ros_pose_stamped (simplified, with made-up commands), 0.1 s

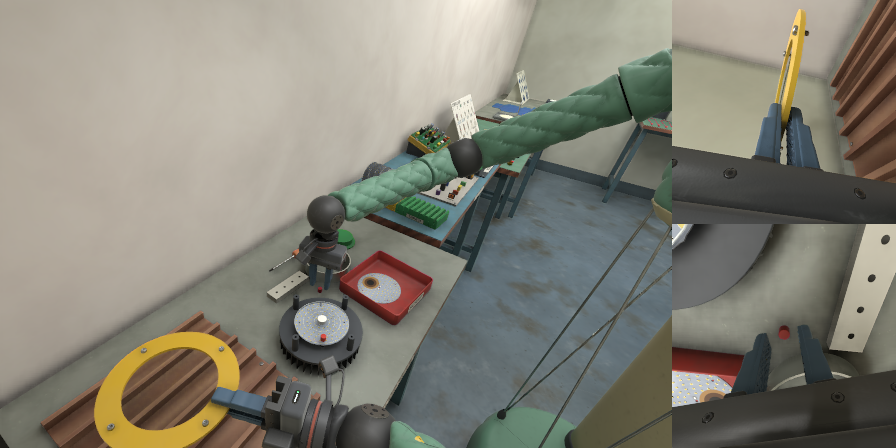R 845 -144 34, -1 0 -100, 95 -30 -1, 29. L 963 273 174, 98 -19 -1, -1 0 -100, 7. Base. Camera 841 551 658, -2 -85 -53, -100 -3 9
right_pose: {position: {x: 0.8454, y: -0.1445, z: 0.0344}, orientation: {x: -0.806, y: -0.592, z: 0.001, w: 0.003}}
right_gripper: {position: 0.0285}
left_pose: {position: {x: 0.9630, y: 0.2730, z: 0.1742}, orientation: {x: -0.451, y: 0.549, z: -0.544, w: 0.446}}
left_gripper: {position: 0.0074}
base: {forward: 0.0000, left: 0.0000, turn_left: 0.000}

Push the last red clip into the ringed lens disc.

right_pose: {position: {x: 0.8453, y: -0.1444, z: 0.0209}, orientation: {x: -0.807, y: -0.591, z: 0.001, w: 0.003}}
left_pose: {position: {x: 0.9628, y: 0.2732, z: 0.1752}, orientation: {x: -0.449, y: 0.547, z: -0.546, w: 0.449}}
left_gripper: {position: 0.0000}
